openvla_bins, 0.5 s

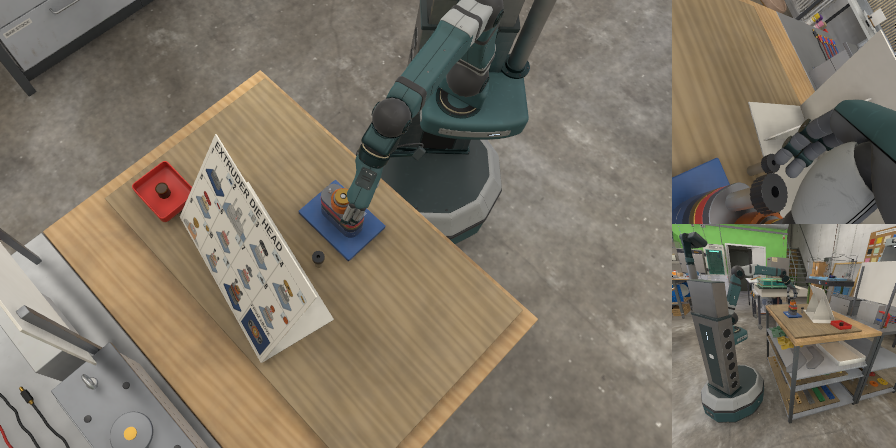R 44 -38 1283, -17 33 93, -38 85 -37, 59, tips 15 6 124, 21 81 126, 4 78 126. Base. Camera 2137, 1 -39 -92

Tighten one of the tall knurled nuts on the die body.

130 126 129 132 116 120 129 128 128 128 128 122 128 128 121 128 128 128 128
